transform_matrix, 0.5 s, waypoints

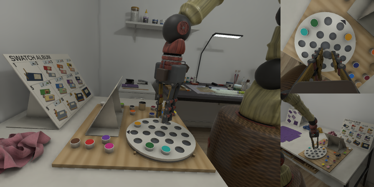R 410 261 100, 1 -1 -100, 90 -44 2, 26. Base. Camera 334 701 299, 35 -89 -28, -92 -38 8
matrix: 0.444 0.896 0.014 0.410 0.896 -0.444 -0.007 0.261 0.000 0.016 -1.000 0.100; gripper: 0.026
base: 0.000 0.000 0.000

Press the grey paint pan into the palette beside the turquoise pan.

matrix: 0.659 0.752 -0.001 0.369 0.752 -0.659 -0.001 0.303 -0.001 0.000 -1.000 0.070; gripper: 0.017
